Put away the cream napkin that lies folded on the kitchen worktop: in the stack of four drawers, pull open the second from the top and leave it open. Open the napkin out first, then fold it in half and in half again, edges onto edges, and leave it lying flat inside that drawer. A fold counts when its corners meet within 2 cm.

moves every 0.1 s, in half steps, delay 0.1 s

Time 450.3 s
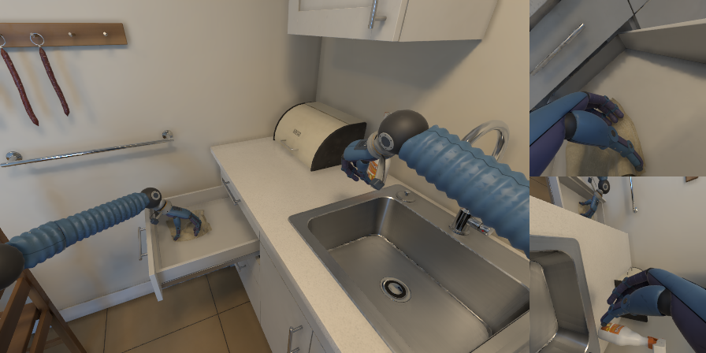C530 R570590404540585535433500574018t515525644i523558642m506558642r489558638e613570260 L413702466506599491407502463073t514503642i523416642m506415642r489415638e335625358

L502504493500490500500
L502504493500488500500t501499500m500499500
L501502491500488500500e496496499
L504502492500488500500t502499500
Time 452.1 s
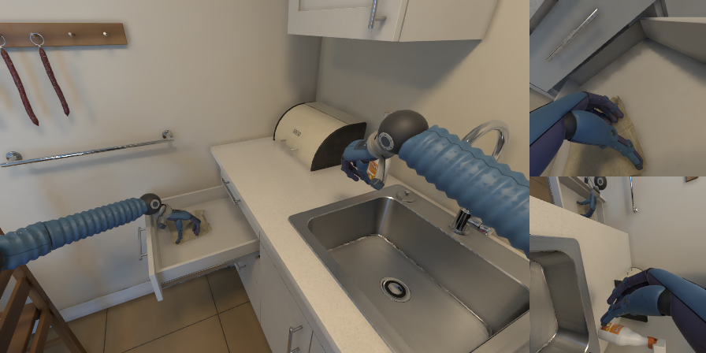C530 R570589404540585535433500574018t515525644i523558642m506558642r489558638e613570260 L415702464508599492421502439072t515502642i523416642m506415642r489415638e327621355

L503498497494500508500t500502499i500498499m500499500r500498500
L501498496496498506500t500502500i500498500
L500500494499494503500
L499500492500492500500i500499501m501498501r500499500
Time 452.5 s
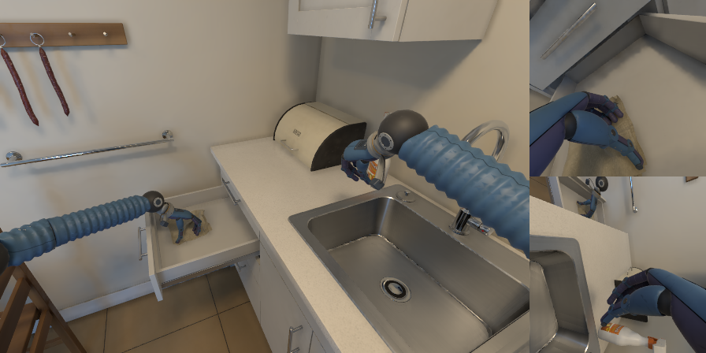C530 R570590404540585535433500574018t515525644i523558642m506558642r489558638e613570260 L415702464504599489422496438073t515502642i523414642m506414641r489413638e328619356

L499500492500492500500t500501500i499499500r500499500
L500502494503494497500m500498501
L500504494506496494500
L498504494506498492500
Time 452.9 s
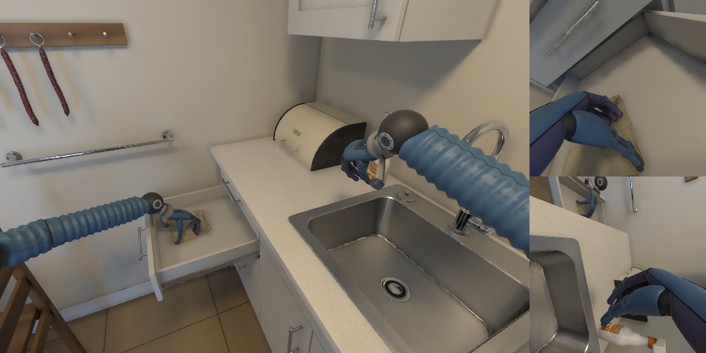C530 R570589404540585535433500574018t515525644i523558642m506558642r489558638e613570260 L415702463506599491425498434076t515504642i523413642m506413642r489412638e326619355

L498504494504500494500t500499500i500502500m500501500r500503500
Lt500495501i500504500m500502500r500506500
Lt500490502i500507499m500504499
Lt500492502m500504500r500505500
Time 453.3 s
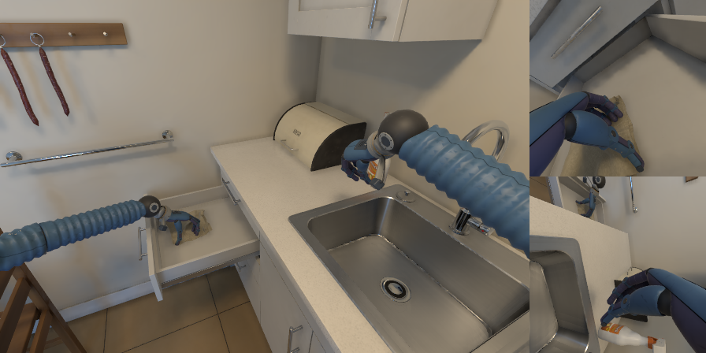C530 R570589404540585535433500574018t515525644i523558642m506558642r489558638e613570260 L415702463510599495425504434075t515504642i523415642m506413642r489415638e324620354

L501502497t500494502i500503500m500504500r500504500
Lt500496501m500503500r500504500
Lm500502500r500503500
Lt499498500r500502500
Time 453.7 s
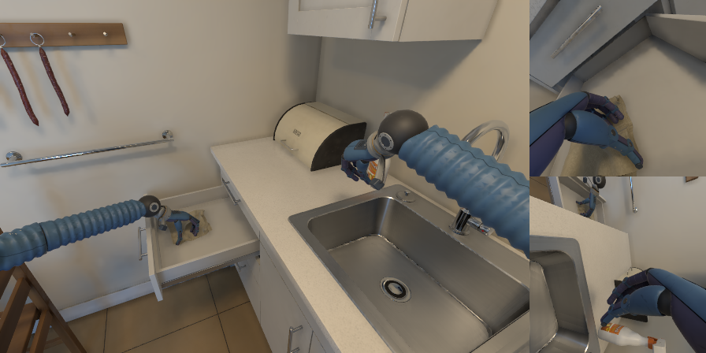C530 R570589404540585535433500574018t515525644i523558642m506558642r489558638e613570260 L415702463509599494425503433067t516501643i523420642m506418642r489421638e324620354

Lr500502500
L503502497r500501500
L506504498500496500500t499500500i500499500r500496500
L508504499500494500500t500499500i501500500e513498508
L508502499500492500500t500495501i500503500m500501500r500500499
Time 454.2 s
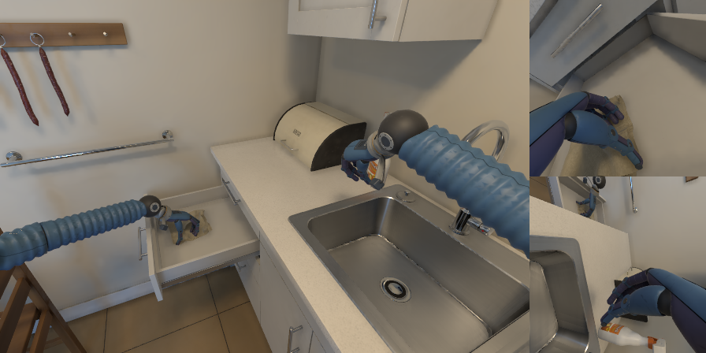C530 R570589404540585535433500574018t515525644i523558642m506558642r489558638e613570260 L415702463509599494427502432068t515502642i523420642m506419641r489421638e324620354

L508502499500490500500t501490502i500505499m500501500r500504500
L508502499500490500500t500488502i499506499m500502500
L508502499502492499500t500488502i500505499m500503500r500503500
L508502499502492499500t500489502i500505500m500504500r500504500
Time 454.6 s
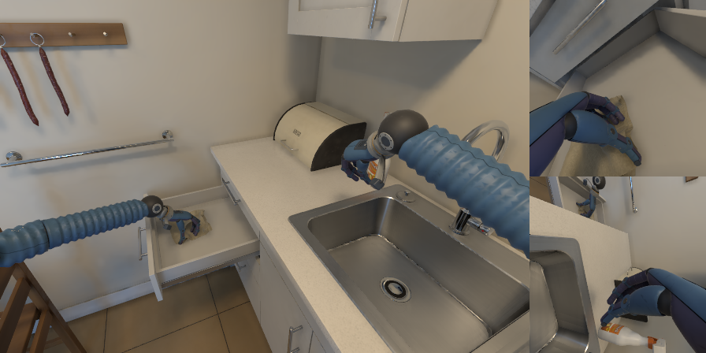C530 R570589404540585535433500574018t515525644i523558642m506558642r489558638e613570260 L417702463509599494431502427057t515496643i522425641m506421641r489424638e325618355

L508504497500490500500t500490502i500505500m500504500r500505500
L508504497500490500500t501490502i500505500m500504500r500505500
L508504497500490500500t501490501i500504500m500504500r500504500
L508504499501490497500t501491501i500503500m500504500r500503500
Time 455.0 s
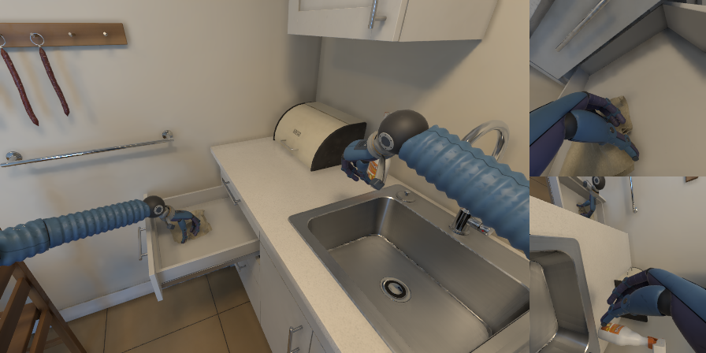C530 R570589404540585535433500574018t515525644i523558642m506558642r489558638e613570260 L418702464509599494436501423046t514489644i523432641m506426641r489430637e325617356

L508504499501492497500t501491501i500503500m500504500r500503500
L508504497500492500500t501492501i500504500m500504500r500504500
L507504496500492500500t501495500i500502500r500504500
L503504497r500504500
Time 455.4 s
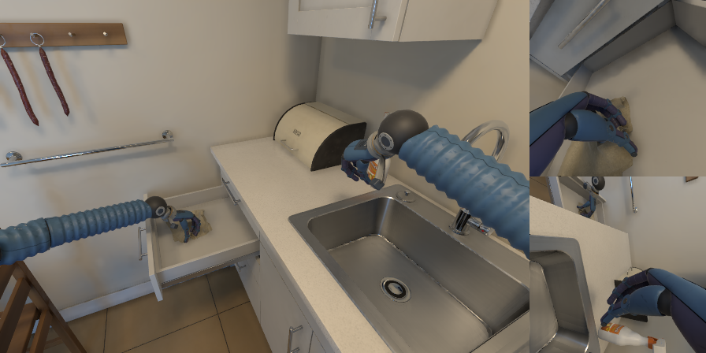C530 R570589404540585535433500574018t515525644i523558642m506558642r489558638e613570260 L419702464509599494441501419035t514484645i523436641m506432641r489434637e326616356

Lm500502500r500504500
Lt500499501i500501501m500502501r500504500
Li500500501
hold
Lt500499500
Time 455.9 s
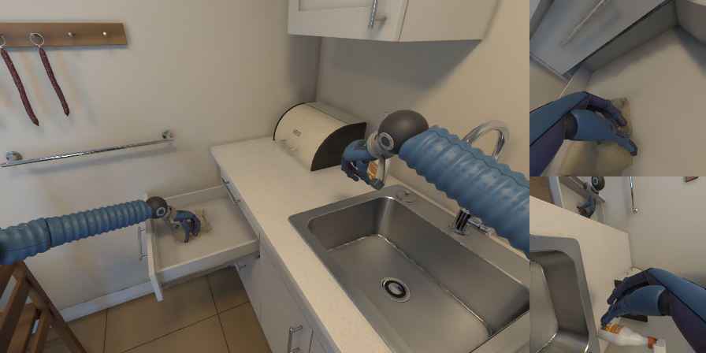C530 R570589404540585535433500574018t515525644i523558642m506558642r489558638e613570260 L419702464509599494442501418034t514484645i522436642m506434642r490440637e326616356

L503504497500496500500t501500500i500499500m500499500r500498500
L503504497500494500500t500501500i500497500r500494500
L504504499502492499500t501502500i500495500m500497500r500492500
L503504497502490499500r500493500
L503504497
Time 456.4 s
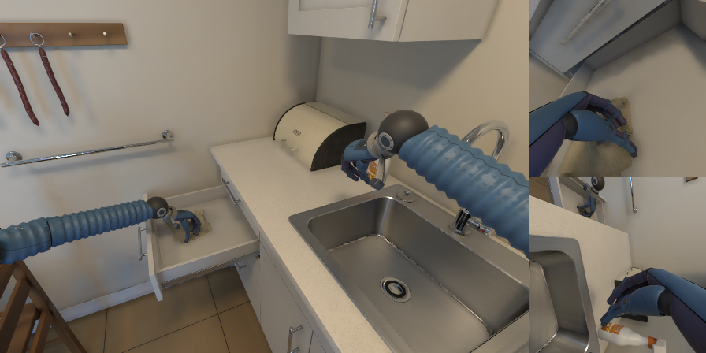C530 R570590404540585535433500574018t515525644i523558642m506558642r489558638e613570260 L420702465510599495445501416038t514486644i523433642m506433642r489434637e326615356

Lm500498500
hold
hold
L502498495
L502492495t501498500r500501500
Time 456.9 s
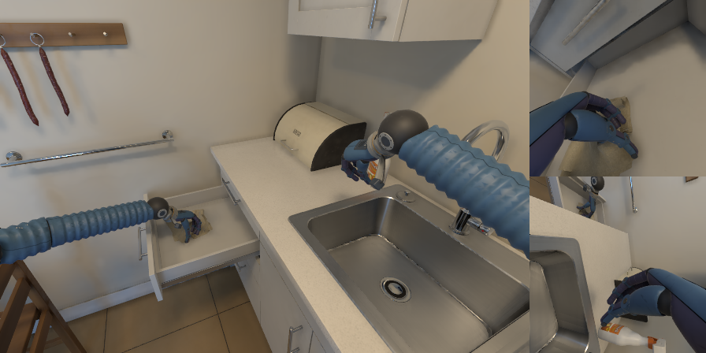C530 R570589404540585535433500574018t515525644i523558642m506558642r489558638e613570260 L420702465510599495447501415042t514487644i523431642m506430642r489430637e326615356

L501488496t501494501i500502500m500501500r500505500
L499482496t500491501i500505499m500502500
L499472496t500501500i501500500m500501500r500498500e506488506
L499466498r500496500
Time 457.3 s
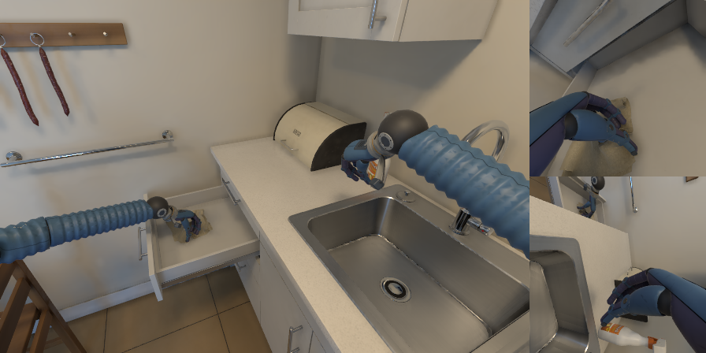C530 R570590404540585535433500574018t515525644i523558642m506558642r489558638e613570260 L420700464510599496448501415035t515482645i523433642m506431642r489434637e326615356

L499464498500498500500
L497468497501494502500t500503499i500498500m500499500r500498500
L489476499501486504500t500505499i500495500m500495500r500495500
L482482502503478508500t500506499i500494500m500494500r500494500
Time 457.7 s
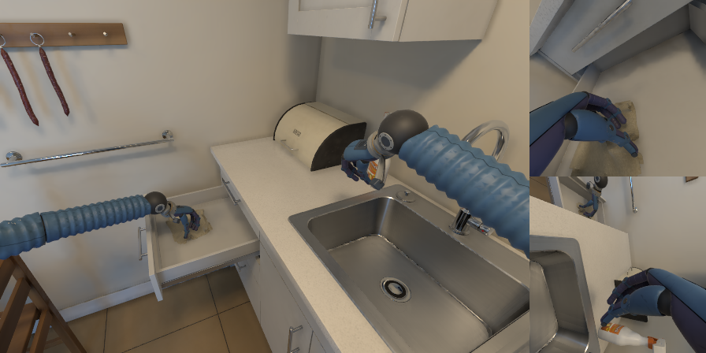C530 R570590404540585535433500574018t515525644i523558642m506558642r489558638e613570260 L419694464510599496449501414040t515486644i523431642m506431642r489430637e324611356

L477490501501472510500
L475496502501468510500
L474500505504466511500t500503500
L474498505504466511500
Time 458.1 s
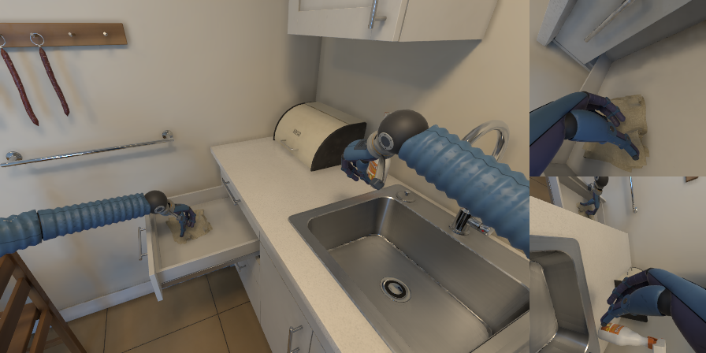C530 R570589404540585535433500574018t515525644i523558642m506558642r489558638e613570260 L415693465504600498467500406050t515490644i523425642m506425642r489424637e323608356

L476498504504468511500e518496511
L474498505504466511500
L475496507504466511500
L474498505504466511500
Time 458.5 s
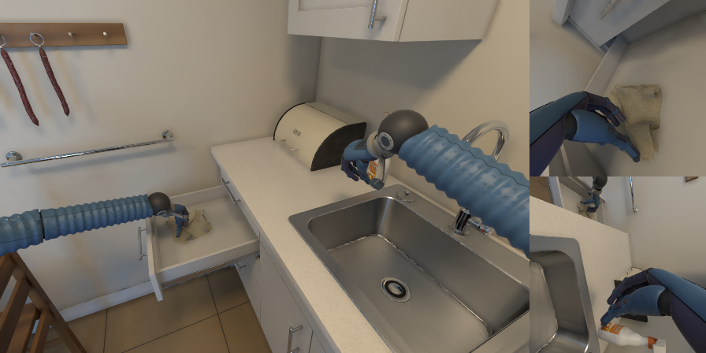C530 R570589404540585535433500574018t515525644i523558642m506558642r489558638e613570260 L408693467497600501491501400052t515493644i523425642m506425642r489424637e324607356

L479500505504470511500
L482502504503474509500
L488508502502484506500
L491514499501492504500
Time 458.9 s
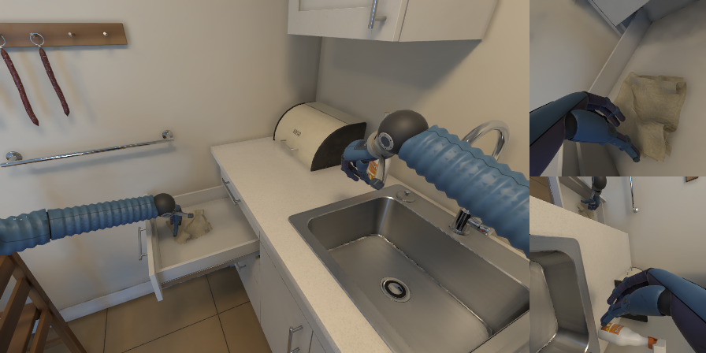C530 R570590404540585535433500574018t515525644i523558642m506558642r489558638e613570260 L403694469489599502513503401052t515493644i523425642m506425642r489424637e327608358

L495516498
L497516499e518506509
L499510498e515504507
hold
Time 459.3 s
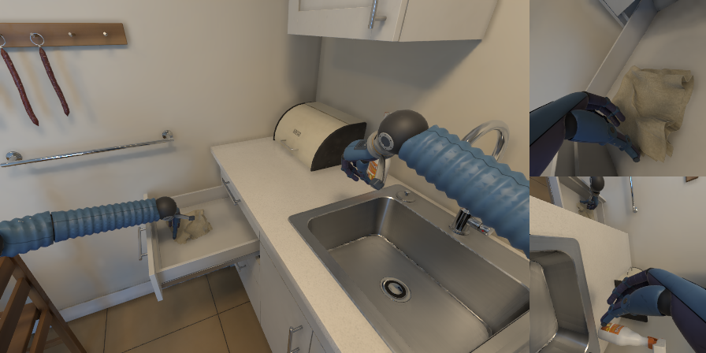C530 R570589404540585535433500574018t515525644i523558642m506558642r489558638e613570260 L402698469488599502517504402052t515493644i523425642m506425642r489424637e329610358

hold
hold
L498498501
L494502502
L496504501
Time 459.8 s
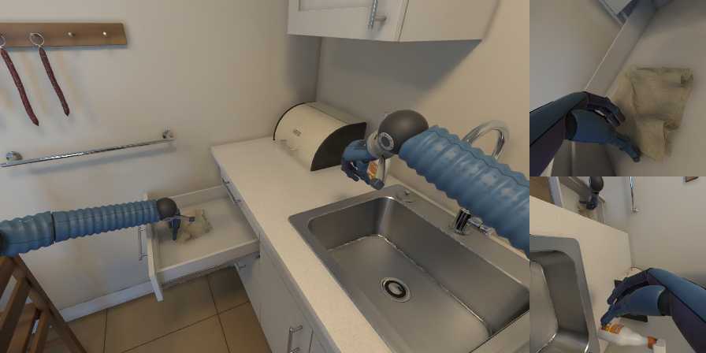C530 R570589404540585535433500574018t515525644i523558642m506558642r489558638e613570260 L401699469488599502517504402052t515493644i523425642m506425642r489424637e329610358

L498504501
hold
hold
hold
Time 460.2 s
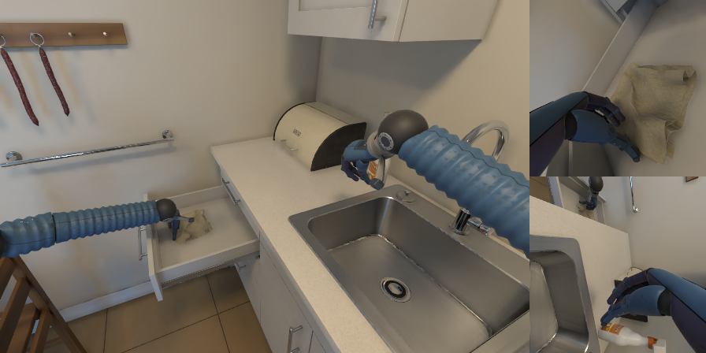C530 R570590404540585535433500574018t515525644i523558642m506558642r489558638e613570260 L401701470488599502517504402052t515493644i523425642m506425642r489424637e329610358

L502498499
L504502501
L504504501
L502504499500498500500
L501504497
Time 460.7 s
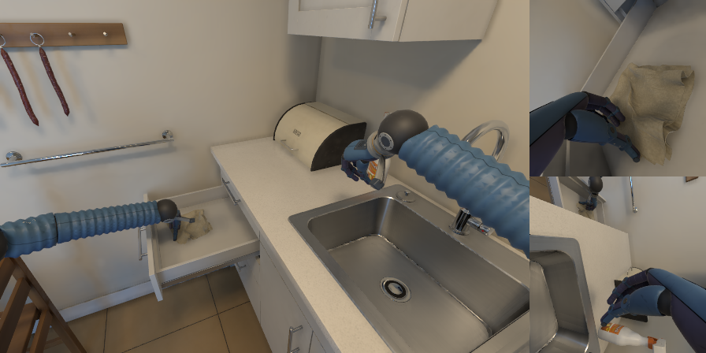C530 R570590404540585535433500574018t515525644i523558642m506558642r489558638e613570260 L401702470488599502517504401053t515493644i523425642m506425642r489424637e330611359

hold
L499504498t501499500
Lt502499500
hold
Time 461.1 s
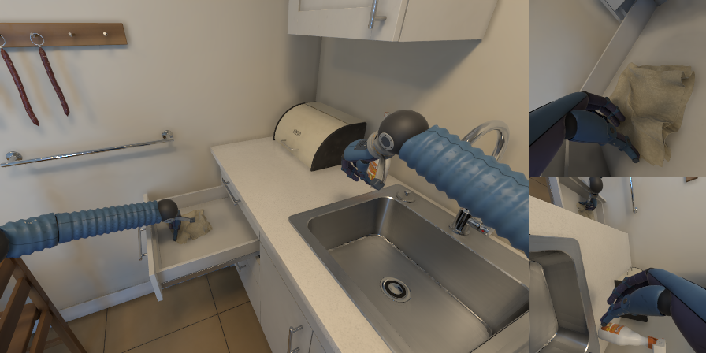C530 R570590404540585535433500574018t515525644i523558642m506558642r489558638e613570260 L401702470488599501518503402053t514493644i523425642m506425642r489424637e331611359

hold
L501504496t503501500i500498500m500498500r500498500
L500504494503498501500
L501504491t503504499i500496500m500496500r500497500
L501504491503496501500t503503500i500499500m500499500r500499500
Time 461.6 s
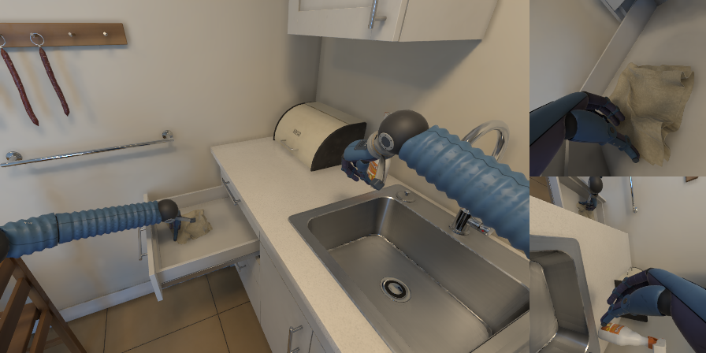C530 R570590404540585535433500574018t515525644i523558642m506558642r489558638e613570260 L402702470487599501518504402054t514493644i523424642m506423642r489423637e331611359

Lt503507499i500496500m500496500r500496500
L500504494t503505499i500499500m500499500r500499500
L499504492500496500500t503508499i500496500m500496500r500496500
L499504492t502508498r500497500
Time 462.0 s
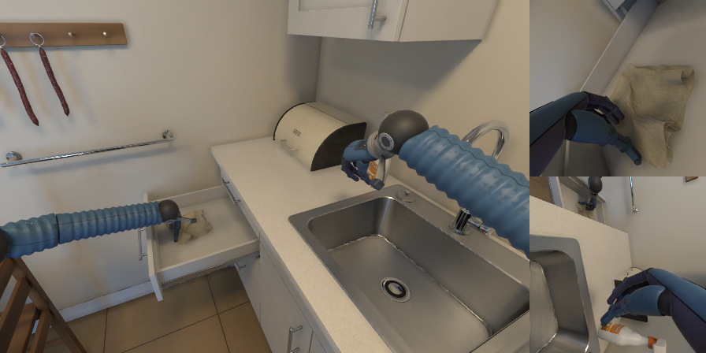C530 R570590404540585535433500574018t515525644i523558642m506558642r489558638e613570260 L402702469487599501520504402061t516496643i523421642m506420642r489420637e331611359

L500504494
L501504496503500501500t501505499
Lt500504499
hold
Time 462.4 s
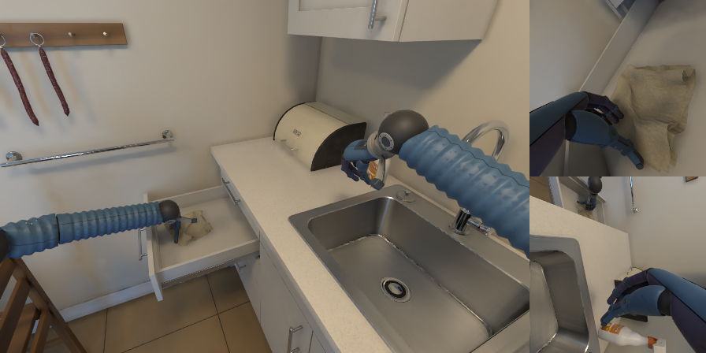C530 R570590404540585535433500574018t515525644i523558642m506558642r489558638e613570260 L402702468488599501521503402070t516503642i523418642m506418642r489417637e331612359

Lt499500500i499501500r500501500
Lt499494502i499503500m500501500r500505500
L498500494510500503500t500490503i499505500m500503500r500506500
L497498492514498504500t500488503i500505500
L496500493511494502500i500504499m500503499r500503500
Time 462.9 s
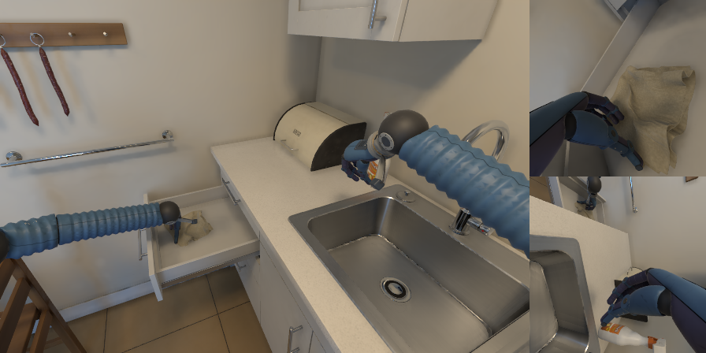C530 R570590404540585535433500574018t515525644i523558642m506558642r489558638e613570260 L403701468487599504521507402066t515501643i522422642m506420642r489422637e330612359

L496502493507490502500t501493501i500502500m500502500r500503500
L496504493503488501500t501502499i500497500m500500501r500497500
L496504493503488501500t501499500i500498501m500501501r500498500
L496502493503488501500t501499500i500502500r500501500
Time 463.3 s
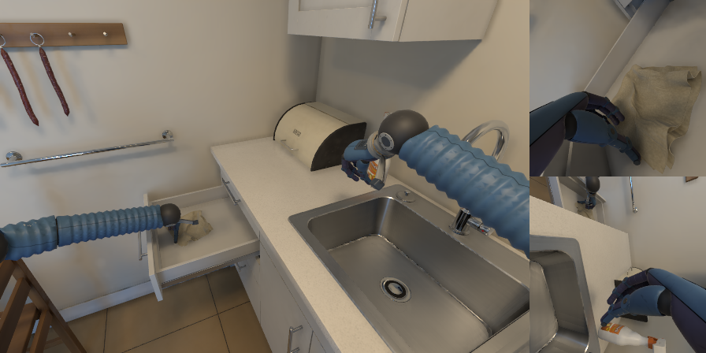C530 R570590404540585535433500574018t515525644i523558642m506558642r489558638e613570260 L402701467486599506528510405059t514496643i523423642m506421642r489422637e330612359

L497504492501488502500t501494501i500506499m500502499r500506500
L496506495496492499500t501499500i501500500m500501500r500501500
L496508499488496496500t501501500r500497500
L496508501488498496500i500496501
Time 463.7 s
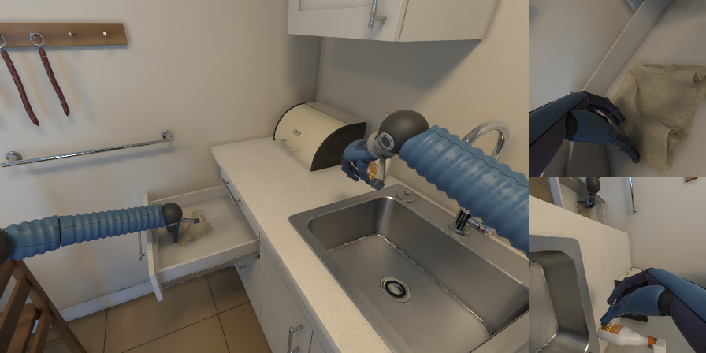C530 R570589404540585535433500574018t515525644i523558642m506558642r489558638e613570260 L401701466486599502534507406054t515493644i523425642m506423642r489425638e331613359

L498506501493500498500
L499504498497500499500
L499504496t501501500
hold
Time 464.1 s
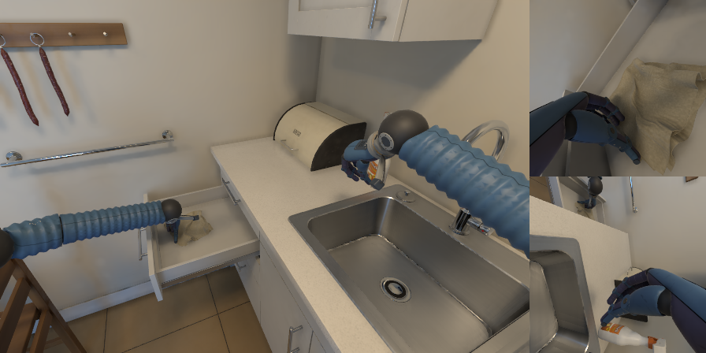C530 R570590404540585535433500574018t515525644i523558642m506558642r489558638e613570260 L401702467489599497535501406057t514495643i523424642m506423642r489422637e332613360

hold
L499504496501500502500
L499506496t501502500i501497500m500498500r500498500
L499506496501498502500t501503500i501496500
Le515502507
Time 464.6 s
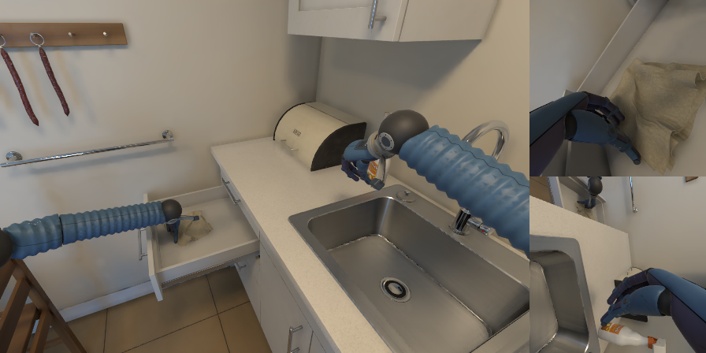C530 R570589404540585535433500574018t515525644i523558642m506558642r489558638e613570260 L401702467488599498535502406059t514496643i523423642m506422642r489421637e332613359

Lt501504500i500494501m500497500r500498500
Lm500498500
L497506497503498501500t502505499i500493500m500497500r500497500
Li500493500m500498500r500497500
